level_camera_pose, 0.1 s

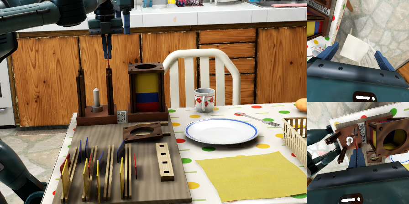R -163 302 1571, 1 100 -5, 100 -1 9, 1. L -125 253 1836, 1 100 0, -31 0 95, 110. Base. Camera 532, -1 29 96, 100 3 0
R459575643501600495600499509001 L469563709501600500469500595110 B500500500

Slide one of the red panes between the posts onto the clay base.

R459576643500600495600500509000
